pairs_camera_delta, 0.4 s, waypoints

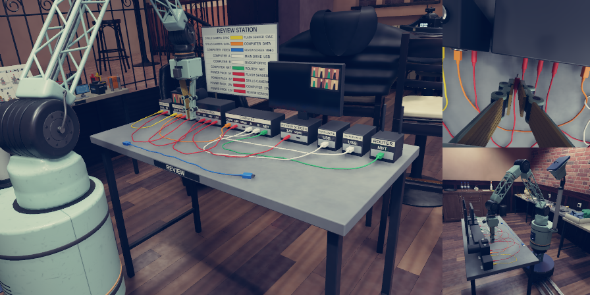R -134 -149 1542, 8 94 33, 73 17 -66, 10. Base. Camera 466, -8 -93 -36

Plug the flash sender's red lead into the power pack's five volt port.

position x=+5 y=+4 z=+43 rotation rx=+1.3 ry=-0.1 rz=+0.1 grip=-10 | base forward=+0 left=+0 turn_left=+0.0
